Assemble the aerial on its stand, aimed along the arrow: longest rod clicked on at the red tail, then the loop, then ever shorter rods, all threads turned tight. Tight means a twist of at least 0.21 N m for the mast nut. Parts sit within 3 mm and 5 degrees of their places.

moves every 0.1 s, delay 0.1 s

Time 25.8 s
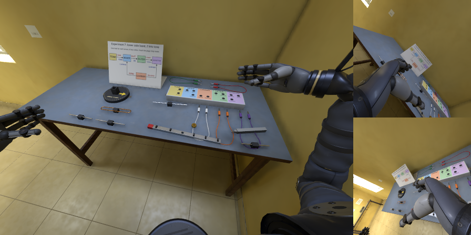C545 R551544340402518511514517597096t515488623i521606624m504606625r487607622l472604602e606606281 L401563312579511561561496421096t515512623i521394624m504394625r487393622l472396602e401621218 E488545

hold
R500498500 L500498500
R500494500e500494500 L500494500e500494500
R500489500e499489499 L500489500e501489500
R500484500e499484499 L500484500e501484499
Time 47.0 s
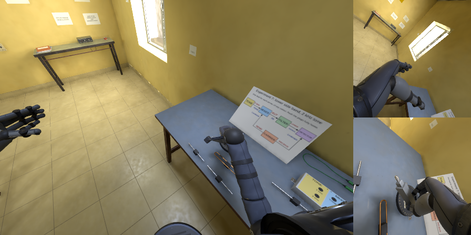C545 R565648355527596505501495600007t515530624i516559625m507545563r490543556l478541551e570631256 L401563312579511561561496421096t515512623i521394624m504394625r487393622l472396602e401620217 E488545

R502500500 B500500460
L501501504 B500500449
B500500440
L502499500 B500500434
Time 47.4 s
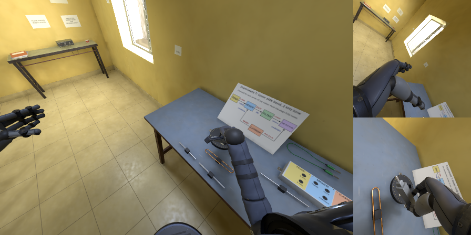C545 R566648355527596505501495600007t515530624i516559625m507545563r490543556l478541551e571631254 L401563312579511561561496421096t515512623i521394624m504394625r487393622l472396602e401620220 E488545

R501499498 B500500429
B500500426
R501500500 B500500426
B500500428
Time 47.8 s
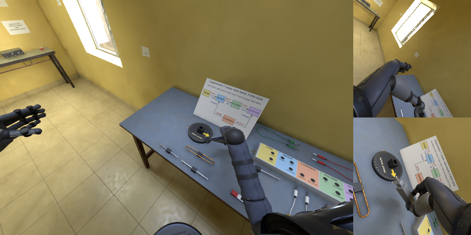C545 R566648355527596505501495600007t515530624i516559625m507545563r490543556l478541551e570631256 L401563312579511561561496421096t515512623i521394624m504394625r487393622l472396602e401620219 E488545

B500500432
B500500439
B500500448
R499499500 L499500499 B500500458
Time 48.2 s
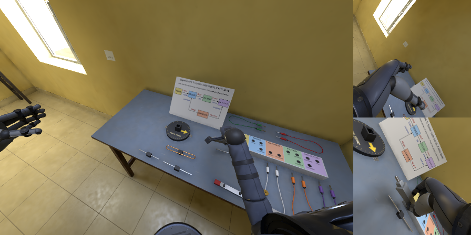C545 R566648355527596505501495600007t515530624i516559625m507545563r490543556l478541551e570631256 L401563312579511561561496421096t515512623i521394624m504394625r487393622l472396602e401620218 E488545

R498499500 B500500470
B500500482
R498499500 L499500498
L498500498
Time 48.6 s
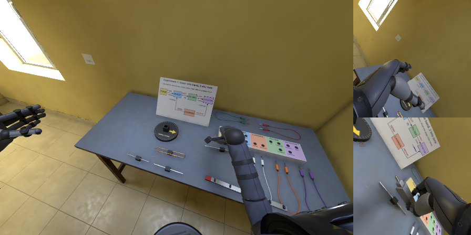C545 R566648355527596505501495600007t515530624i516559625m507545563r490543556l478541551e570631256 L401563312579511561561496421096t515512623i521394624m504394625r487393622l472396602e401620218 E488545

R499500500
hold
hold
L501500500
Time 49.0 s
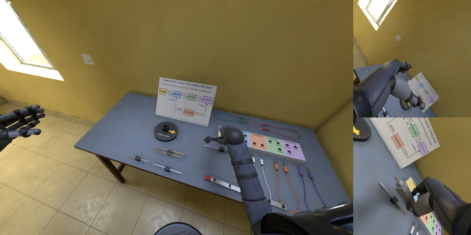C545 R565648355527596505501495600007t515530624i516559625m507545563r490543556l478541551e570631256 L401563312579511561561496421096t515512623i521394624m504394625r487393622l472396602e401620218 E488545

hold
hold
R488495506503502502500e503499505
R476491514507505505500e499499510
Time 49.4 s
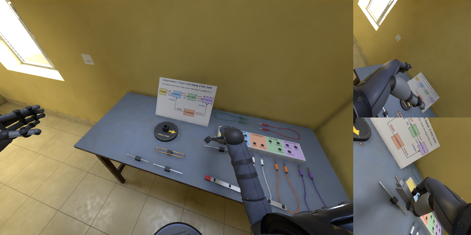C545 R565648355527596505501495600007t515530624i516559625m507545563r490543556l478541551e570631256 L401563312579511561561496421096t515512623i521394624m504394625r487393622l472396602e401620218 E488545

R467488520510507508500e497498516
R460487522511508510500e496497520
R458487523510507511500e493497522
R457488523510507512500t503521493i503481493e494495524
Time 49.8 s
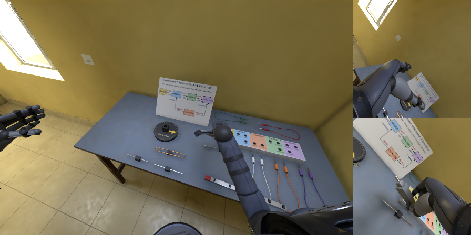C545 R551643363517597516512482598007t515530624i516559625m507545563r490543556l478541551e569630263 L401563312579511561561496421096t515512623i521394624m504394625r487393622l472396602e401621218 E488545

R457488523509506513500e492495524
R457490523508505514500e492494525
R456492522507504515500e493492526
R457493521505503516500e492491525
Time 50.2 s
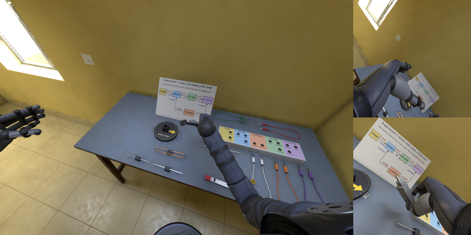C545 R531639374500596528526473593007t516530624i516559626m507545563r490543556l478541551e565628274 L401563312579511561562496421096t515512623i521394624m504394625r487393622l472396602e401621218 E488545

R457495521504502517500e494490525
R457497520503501518500e494490524
R460499519502499518500e495490521
R463501518502498518500e496490519
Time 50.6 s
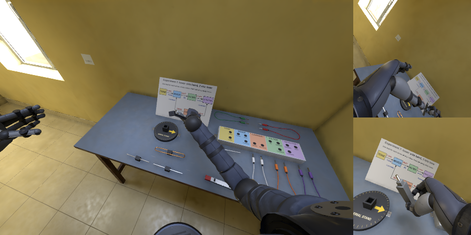C545 R508636385474590534536477590007t516530624i516560626m507545563r490543556l478541551e561622287 L401563312579511561562496421096t515512623i521394624m504394625r487393622l472396602e401620218 E488545

R467503516501497518500e497491516
R469504515499496518500e498491514
R472506515499495518500e498491514
R476507514499495518500e496493510
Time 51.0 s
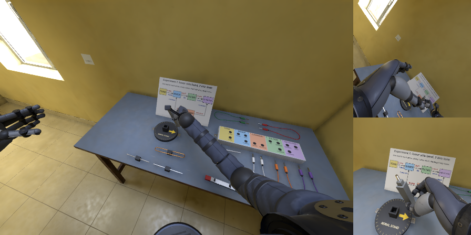C545 R494637391453582533537485592007t516530624i516560626m507545563r490543556l478541551e560619293 L401563312579511561561496421096t515512623i521394624m504394625r487393622l472396602e401620218 E488545

R480509513498494517500
R483508512498494515500
R488506510499495512500
R493505506499497509500
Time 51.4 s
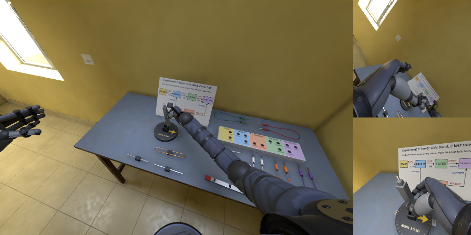C545 R483641397431568525532497595007t516530624i516560626m507545563r490543556l478541551e557616297 L401563312579511561561496421096t515512623i521394624m504394625r487393622l472396602e401621218 E488545

R497502503
R500501501500499502500
hold
hold
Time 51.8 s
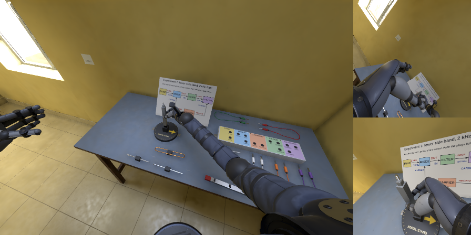C545 R481642399425562522529500596007t516530624i516560626m507545563r490543556l478541551e557615298 L401563312579511561561496421096t515512623i521394624m504394625r487393622l472396602e401621218 E488545

hold
R500505499501501499500
R500511499503501499500
R499514499
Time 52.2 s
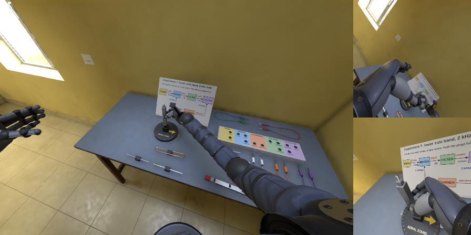C545 R481643399425562523529499596007t516530624i516560626m507545563r490543556l478541551e557615298 L401563312579511561561496421096t515512623i521394624m504394625r487393622l472396602e401621218 E488545

R500513499
R500513499
R500513500
R501513500
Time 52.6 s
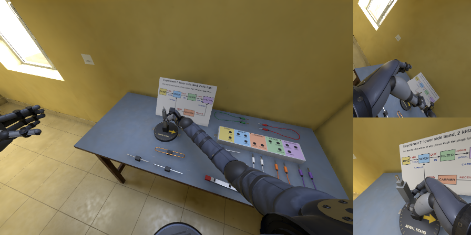C545 R481649398425562524529497596007t516530624i516560626m507545563r490543556l478541551e555617296 L401563312579511561561496421096t515512623i521394624m504394625r487393622l472396602e401621218 E488545

R500513500
R500513499
R500511499
Rt502520493i504480492
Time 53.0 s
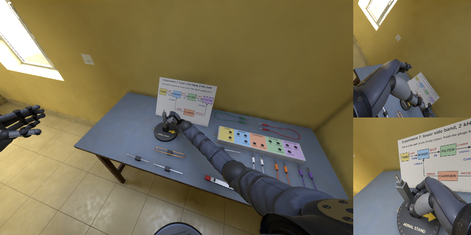C545 R481655398425562524529497596007t516530624i516560626m507545563r490543556l478541551e553617296 L401563312579511561561496421096t515512623i521394624m504394625r487393622l472396602e401621218 E488545

R500502500
hold
hold
Rt500515495i500484494
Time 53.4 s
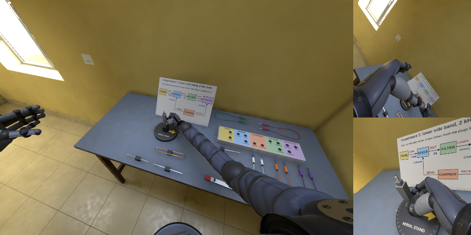C545 R481657398425562525529498596006t517531624i518560626m507545563r490543556l478541551e552617296 L401563312579511561561496421096t515512623i521394624m504394625r487393622l472396602e401621218 E488545

Rt500505499i500495499
Rt500499500i500501500
Rt501498500i501502500
Rt501497500i501503500
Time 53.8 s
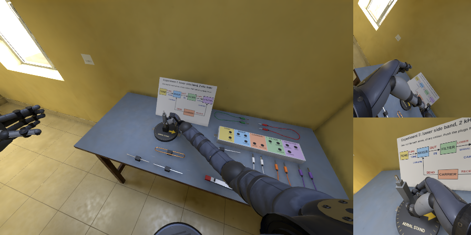C545 R481657398425562525529498596009t516529624i517561626m507545563r490543556l478541551e553617296 L401563312579511561561496421096t515512623i521394624m504394625r487393622l472396602e401621218 E488545

Rt500496500i500504500
Rt500492500i500510499m500499505r500498503l500499502
Rt499495500i499508499m499500506r500499503l500498505
Ri498505499m499500506r500498507l500499504
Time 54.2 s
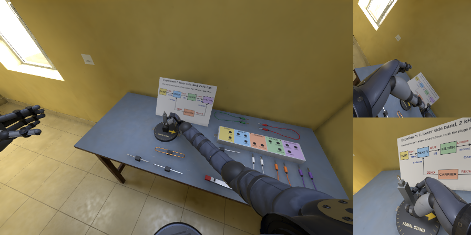C545 R481657398425562524529498596017t516524624i517568626m507544566r490542557l478541552e553617296 L401563312579511561561496421096t515512623i521394624m504394625r487393622l472396602e401621218 E488545

Rm499500506r500499503
Rm500499505r500497504l500500502
Rr500499503
Rm500500502r500500504
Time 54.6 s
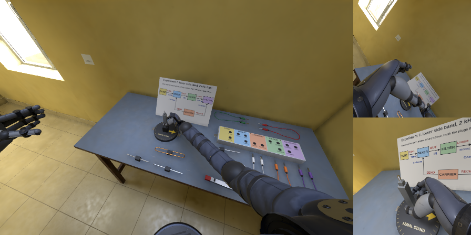C545 R481657398425562524529498596020t516522624i515571625m506543573r490540562l478540556e553617296 L401563312579511561561496421096t515512623i521394624m504394625r487393622l472396602e401621218 E488545

Rr500500502l501500502
R502499499r500500502
R510494497r500500501
R518490494l500500501
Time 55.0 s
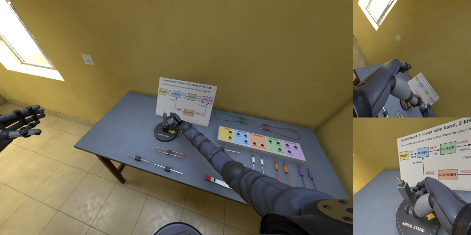C545 R482656398425562524529498596020t516522624i515571625m506543574r490540566l479540558e553617296 L401563312579511561561496421096t515512623i521394624m504394625r487393622l472396602e401621218 E488545

R520489493
R518490493l500499501
R511495496e517499499
R504498499e509498502
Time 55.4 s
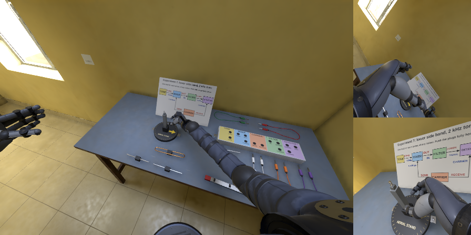C545 R489652395425562525529497596020t516522624i515571625m506543574r490540566l478539559e562619293 L401563312579511561561496421096t515512623i521394624m504394625r487393622l472396602e401621218 E488545

Re503499501
R500499500
hold
hold
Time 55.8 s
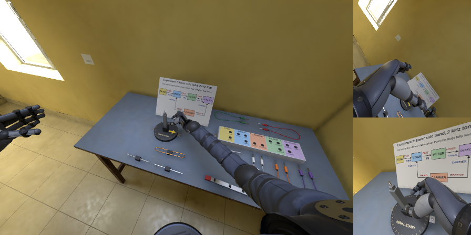C545 R490652395425562524529498596020t516522624i515571625m506543574r490540566l479539560e564618293 L401563312579511561561496421096t515512623i521394624m504394625r487393622l472396602e401620218 E488545

hold
hold
R510502490t499499500i499501500
R521505480
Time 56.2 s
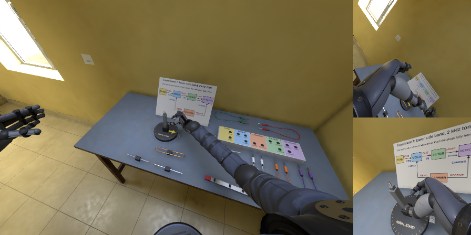C545 R491651395425562524529497596020t516522624i515571625m506543574r490540566l479539560e564618293 L401563312579511561561496421096t515512623i521394624m504394625r487393622l472396602e401620218 E488545

R530507471500500501500i500501500
R535506466
R537506464501501501500
R536505464
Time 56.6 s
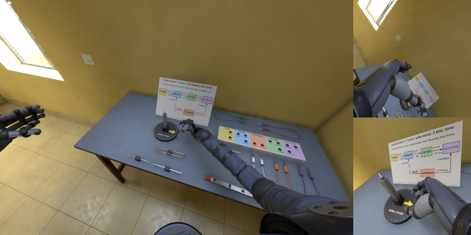C545 R505654382425561525530497595022t515521624i515573625m506543574r490540566l479539560e577622282 L401563312579511561561496421096t515512623i521394624m504394625r487393622l472396602e401620218 E488545

R534504464500501500500
R534503464499501499500
R534503462
R533502462499500499500
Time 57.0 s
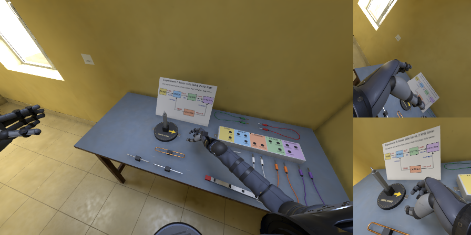C545 R523656363426562526532497595022t515521624i515573625m506543574r490540566l479539560e595621261 L401563312579511561561496421096t515512623i521394624m504394625r487393622l472396602e401620218 E488545

R532500461499500498500e531484465
R532499461499500498500e529481464
R531498461499501498500e526479463
R530497460499501497500e524477462
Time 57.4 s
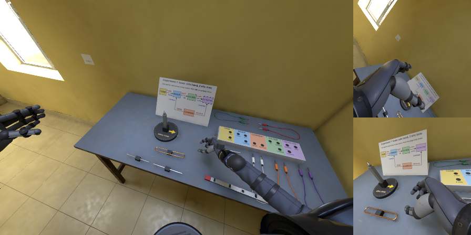C545 R537656346428565526532498595022t515521624i515573625m506543574r490540566l479539560e608613244 L401563312579511561561496421096t515512623i521394624m504394625r487393622l472396602e401621218 E488545

R530496460499501496500
R530496460498500496500
R529496459498500496500
R529496459498501496500
